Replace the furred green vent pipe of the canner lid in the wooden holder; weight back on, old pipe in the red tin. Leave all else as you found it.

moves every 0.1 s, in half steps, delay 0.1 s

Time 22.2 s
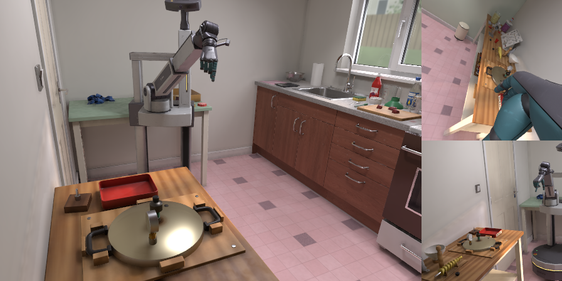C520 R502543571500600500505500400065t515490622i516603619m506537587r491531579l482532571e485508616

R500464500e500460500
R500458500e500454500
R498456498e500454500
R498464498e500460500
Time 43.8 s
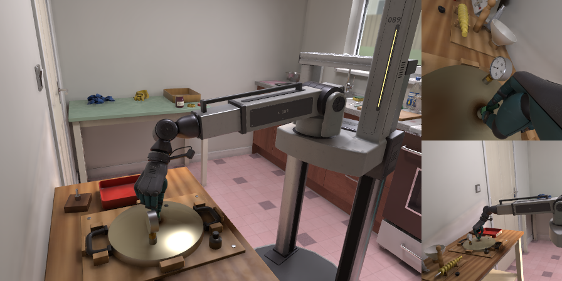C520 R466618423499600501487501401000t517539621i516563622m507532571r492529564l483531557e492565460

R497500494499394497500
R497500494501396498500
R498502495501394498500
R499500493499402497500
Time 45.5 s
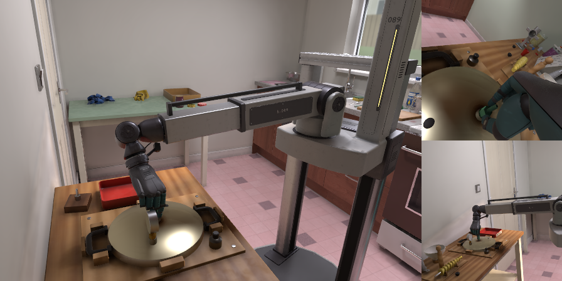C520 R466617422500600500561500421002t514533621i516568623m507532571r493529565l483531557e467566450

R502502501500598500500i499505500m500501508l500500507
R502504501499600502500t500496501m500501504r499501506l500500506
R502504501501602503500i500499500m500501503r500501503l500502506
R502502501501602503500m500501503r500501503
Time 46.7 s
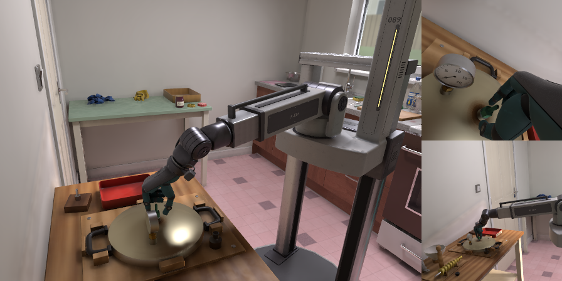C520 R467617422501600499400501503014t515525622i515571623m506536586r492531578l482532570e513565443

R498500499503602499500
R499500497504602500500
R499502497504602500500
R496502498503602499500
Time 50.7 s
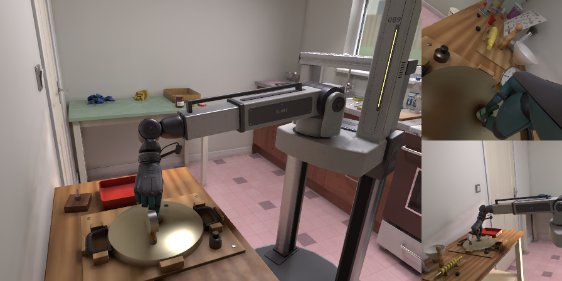C520 R466618422498600501527501404000t516536622i516562622m507533570r492528564l483531556e481565458

R498502499500396496500
R498502499500404496500
R498502499500440496500
R498502499501478498500
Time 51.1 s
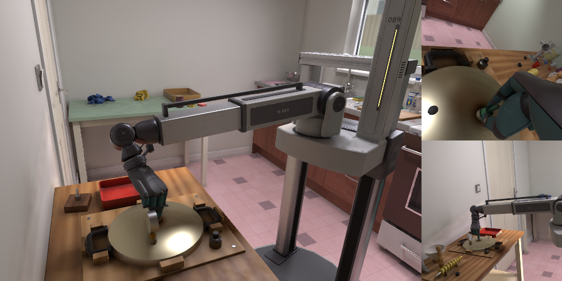C520 R466618422499600499580500440000t516536622i516562622m507533570r492528564l483531556e464566446

hold
R498502499501500498500
Rt501516494i503485496
R500500500501502498500t500506498i501495499
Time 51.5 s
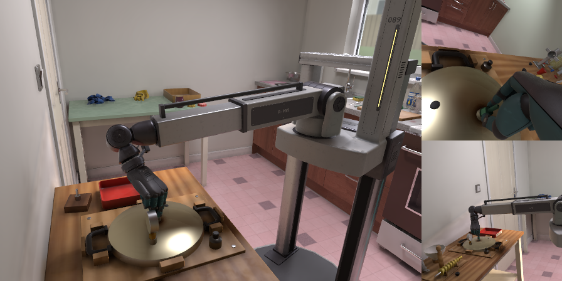C520 R466618422500600500586500449000t516536622i516562622m507533570r492528564l483531556e462566443

R500500500500504500500t500499500i500501500r500500501
R500500500500506500500r500500501
R500500500500510500500t500499500r500500499
R500500500500522500500i499500500r500500499
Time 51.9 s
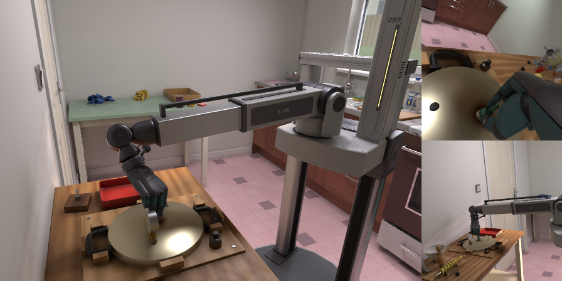C520 R466617422500600500584500446000t516534622i516564622m507533570r492528565l483531556e463566444

R500502500500536500500t500497499i499502500
R500502500500556500500t500492500i499507501m500500504r500500503l500500503
R501502503500578500500t500490500i500507501m500501507r500499505l500500508
R501502503500592500500t500493500i500504500m499502512r499501509l500500506
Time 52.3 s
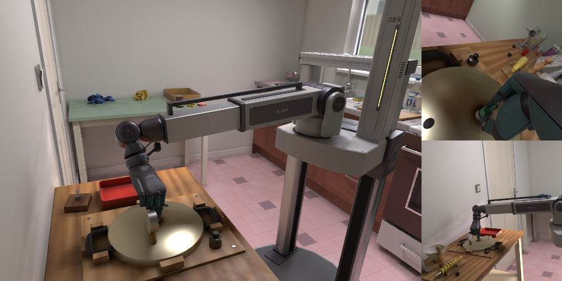C520 R466617422500600500561500420006t516530622i515568623m507533572r493528566l483530558e467565450

R502504501500598500500t499497500m499502507r499501506l500501509
R502504501500600500500m499502506r499501504
R502502501499600502500m500501503r500501503l500501505
R502502501501600503500m500501503r500501503l500502504
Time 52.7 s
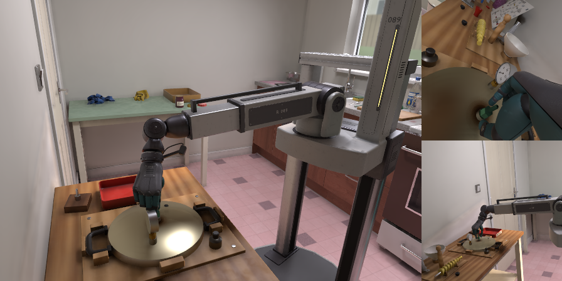C520 R466617422501600500491501400013t515525622i515570623m506535582r492529574l482531566e484565459

R502502501501600503500m500501503l500501502
R503502499501600503500m500501503r500501502l500501502
R503502499501600503500l500500502
R501502498501600503500m500501502
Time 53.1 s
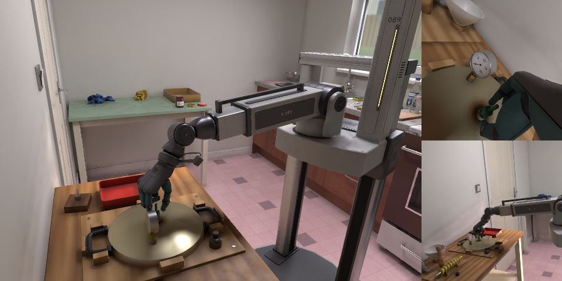C520 R467617422501600500425501433013t515525622i515570623m506536585r492531577l482532569e503565457

R501502498502602501500
R499502497502602501500m500500501
R499502497504600502500
R499502497504600502500
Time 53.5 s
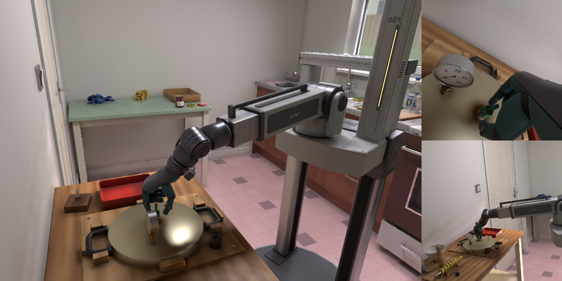C520 R467617422501600499400501503014t515525622i515570623m506536587r492531578l482532570e513565443

R498500499504602502500
R498500499504602500500
R499502497503600499500
R497502496503600499500
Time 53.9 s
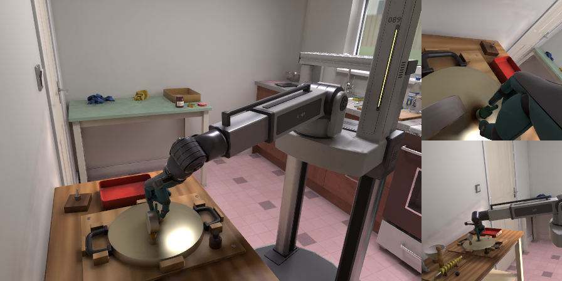C520 R467617422500600499429501571014t515525622i515570623m506536587r492531578l482532570e509565424

R496502498504602497500
R498502499502602496500
R498502499501594498500
R498502499504558497500
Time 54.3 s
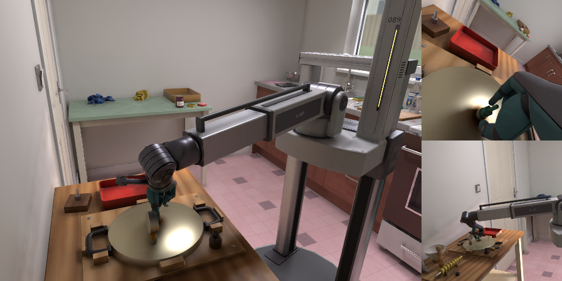C520 R467617421499600499497501600014t515525622i515570623m506536587r492531578l482532570e492565411

hold
R499502502501504498500
hold
hold
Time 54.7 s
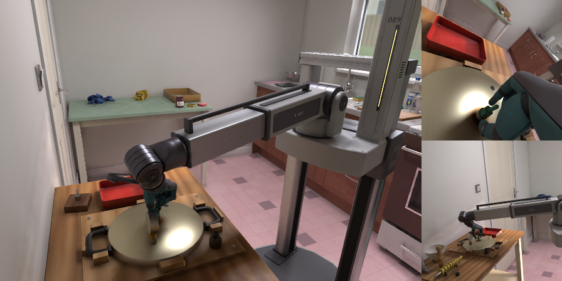C520 R467617421500600500514500599014t515525622i515570623m506536587r492531578l482532570e485566409

R500504500500496500500t500501500i500501500
R500504500500492500500t500505500i500497500
R500504500500492500500t500508500i500494500
R498504499500492500500t500510500i501491499
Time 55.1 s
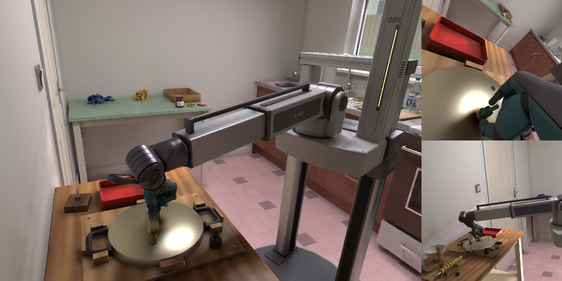C520 R467617421500600500511500599011t515527622i515569623m506536587r492531578l482532570e486566409

R498502499500492500500t500504500i501491499
R499502502500492500500t500503500i500498500
R500502500500490500500t500500499i500502500
R500502500500484500500t501508497i501494499m500499497r500500497l501500498
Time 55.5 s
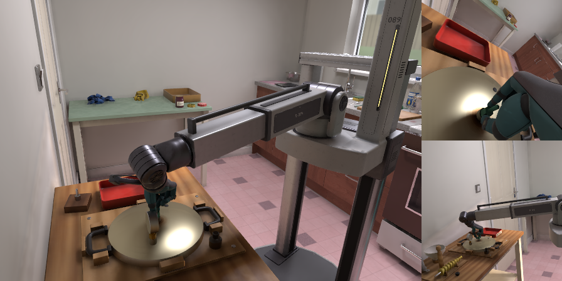C520 R466618421500600500506500600001t515533622i516563622m506536587r492531578l482532570e487566409

R500502500500464500500t502516493i502485496m500498496r500499496l501499496
R500502500500442500500t502521492i503479494m500498496r500499496l502499496
R502502501500420500500m500498496r500499496l502499496
R501502503497406501500m500498496r500499496l502500496
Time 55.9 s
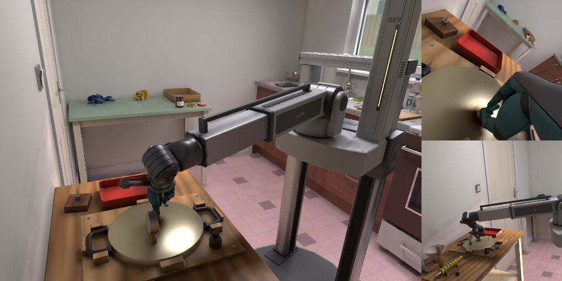C520 R467618421500600500479500598000t516536621i516562622m506535583r492530575l483531567e494566411

R499502502497398501500m500499496r500499496l501499496
R499502502499396502500m500499496r500499496l501499496
R499502502499396502500m500499496r500499496l500500496
R499502502499396502500m500499496r500499496
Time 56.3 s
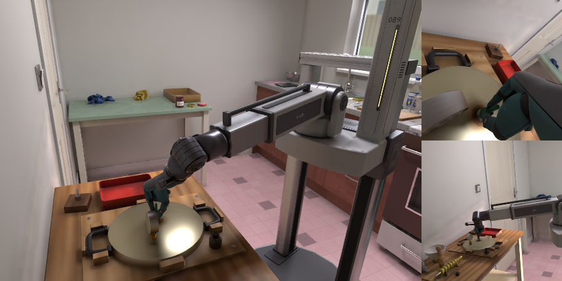C520 R467617422501600500418501557000t515536621i516562622m506533579r492529571l484530562e509565425

R499502502497396501500m501499496r500499496
R499504502497396501500m501499496r500500496l500501498
R498504504497396501500
R496502503498396499500m500500497r500500497
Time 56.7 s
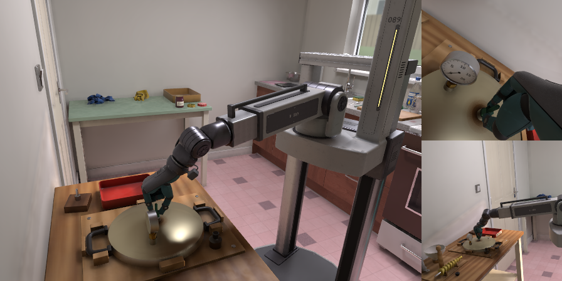C520 R467617422501600501402501482000t515536621i516562622m507532574r492528567l483531558e513565444

R497502501498396499500
R497502501496396498500m500501498r499500497
R496502500496396498500
R496502500496396498500
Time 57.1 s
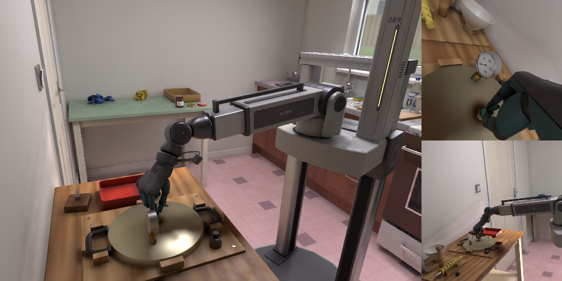C520 R466617422500600501451501413000t515537621i516562622m507532571r492528564l483531557e501565458

R496502498496396498500
R496502498497396496500
R496502498499396497500
R498502499499396497500
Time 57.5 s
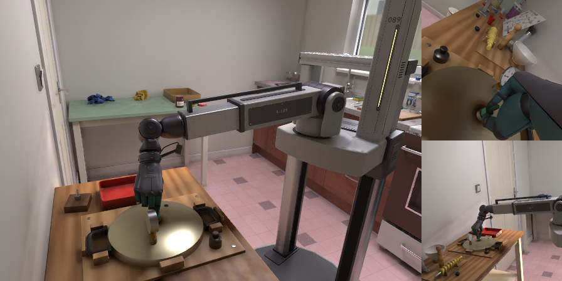C520 R466617422499600500526501404000t515536621i516562622m507532570r492528564l483531557e481565458

R499502497499394497500
R497502496500402496500
R499502497502440496500
R498502499501478498500
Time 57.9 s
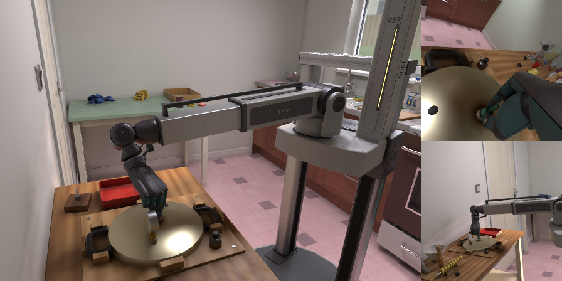C520 R466617422500600499584500445000t516536621i516562622m507532570r492528564l483531557e464566446

hold
hold
R500500500501502498500t501515494i502485496
R500500500501504498500t501505498i501495499r500500499
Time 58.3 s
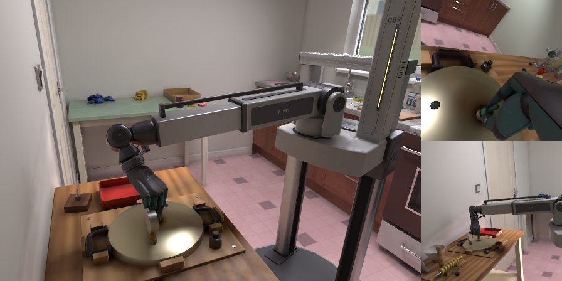C520 R466617422500600500586500449000t516536621i516562622m507532570r492528564l483531557e462566443

R500500500500508500500t500499500i500501500r500500501
R500500500500510500500r499500500
R500500500500520500500t500499500r500500499
R500502500500536500500i500501500r500500499
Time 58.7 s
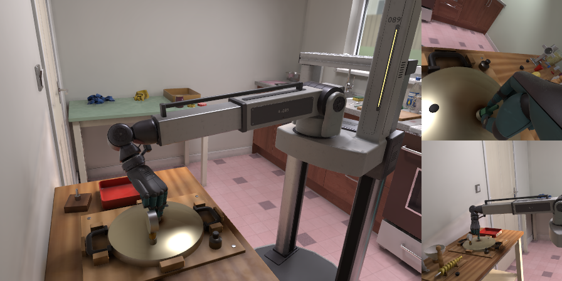C520 R466617422500600500582500443000t515534622i516564622m507532570r492528565l483531557e463565445

R500502500500558500500t500498500i499503501
R499502502500578500500t500492500i499507501m500500504r500500503l500500503
R501502503500590500500t500489500m500500507r500500505l500500504
R502502501500598500500t500492500m499502511r500502509l500500509
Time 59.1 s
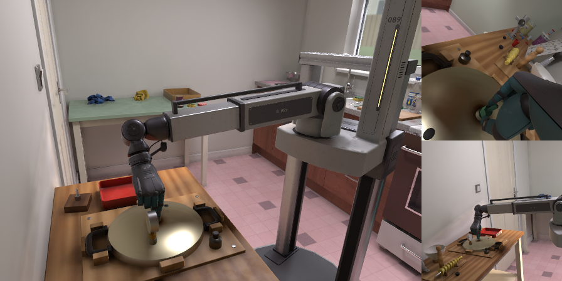C520 R466617422500600500546500411006t515530622i515569623m507532572r492528566l483531558e470565453

R502502501499600502500t500497500i500501500m499502506l500499508
R502504501501600503500m499501504r500501504l500501508
R502504501502600501500m500501503r499501503l500501505
R502502501499602502500m500501503r499501503l500502504
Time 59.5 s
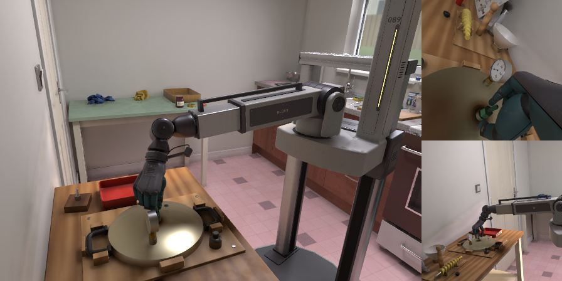C520 R466617422501600501473501404013t515524622i515570623m506534581r492530575l482531567e489565460

R503502499501602503500m500501503
R503502499501600503500m500501503l500501502
R501502498501600503500m500501503
R501502498501600503500m500501503
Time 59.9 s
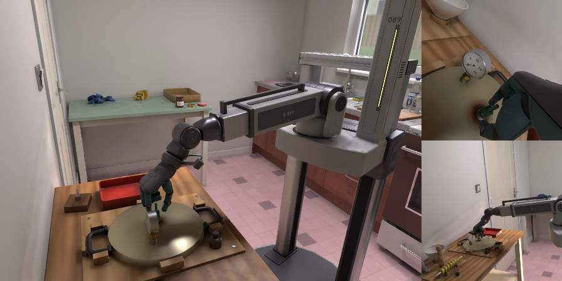C520 R467617422502600500414501449013t515525622i515571623m507535584r491531578l482532570e507565454

R499502497504600502500
R499502497504602502500
R497500496504602502500
R498500499502602501500
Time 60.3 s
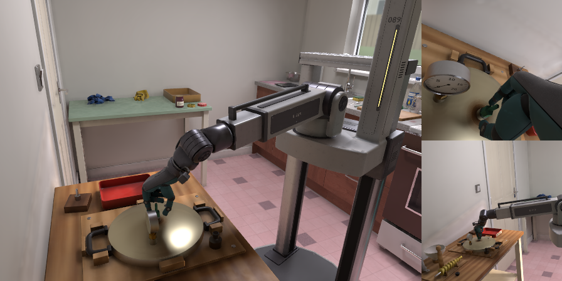C520 R467617422501600499402501522014t515525622i515571623m507536587r491531578l482532570e513565438

R498502499503602499500
R499502497503600499500
R499502497503600499500
R498502499504602497500
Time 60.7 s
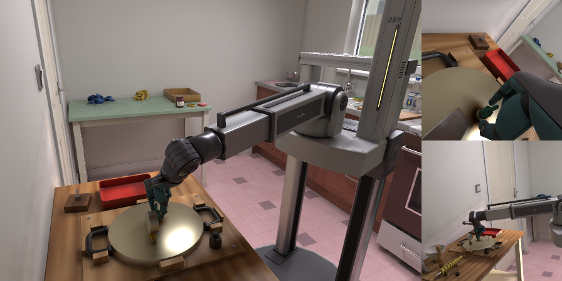C520 R467617421499600498444501583014t515525622i515571623m507536587r491531578l482532570e505565420

R496502498504602497500
R496502498504594497500
R498502499502560496500
hold
